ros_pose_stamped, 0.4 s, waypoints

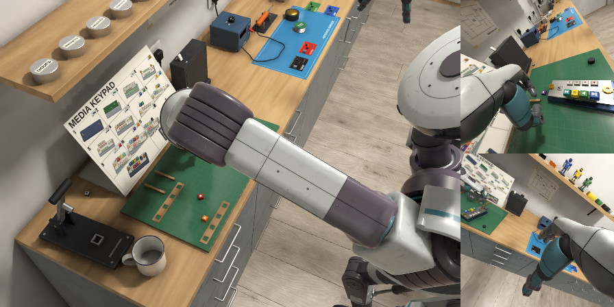R 327 -562 405, 0 0 -100, 100 -9 0, 119, tips 21 -14 152, 30 130 154, 6 130 155. L 736 -102 74, 2 -7 -100, -44 89 -7, 10, tips 24 -37 133, 26 -80 136, 8 -54 92. Camera 262 696 1097, 27 -58 -77, -90 -43 1
right_pose: {position: {x: 0.3266, y: -0.5621, z: 0.4047}, orientation: {x: 0.739, y: 0.674, z: 0.001, w: 0.000}}
right_gripper: {position: 0.1190}
right_thumb: {thumb_x: 0.0213, thumb_y: -0.0136, thumb_z: 0.1519}
right_index: {index_x: 0.0299, index_y: 0.1296, index_z: 0.1536}
right_middle: {middle_x: 0.0058, middle_y: 0.1303, middle_z: 0.1545}
left_pose: {position: {x: 0.7360, y: -0.1022, z: 0.0739}, orientation: {x: -0.227, y: 0.973, z: -0.036, w: 0.004}}
left_gripper: {position: 0.0095}
left_thumb: {thumb_x: 0.0238, thumb_y: -0.0373, thumb_z: 0.1333}
left_index: {index_x: 0.0257, index_y: -0.0803, index_z: 0.1365}
left_middle: {middle_x: 0.0080, middle_y: -0.0542, middle_z: 0.0925}

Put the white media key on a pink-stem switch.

right_pose: {position: {x: 0.3265, y: -0.5612, z: 0.4048}, orientation: {x: 0.739, y: 0.674, z: 0.001, w: 0.000}}
right_thumb: {thumb_x: 0.0212, thumb_y: -0.0135, thumb_z: 0.1519}
right_index: {index_x: 0.0300, index_y: 0.1295, index_z: 0.1536}
left_pose: {position: {x: 0.7801, y: -0.0921, z: 0.0665}, orientation: {x: -0.443, y: 0.895, z: -0.040, w: 0.020}}
left_gripper: {position: 0.0096}
left_thumb: {thumb_x: 0.0239, thumb_y: -0.0366, thumb_z: 0.1332}
left_index: {index_x: 0.0254, index_y: -0.0797, index_z: 0.1358}
left_middle: {middle_x: 0.0080, middle_y: -0.0542, middle_z: 0.0926}
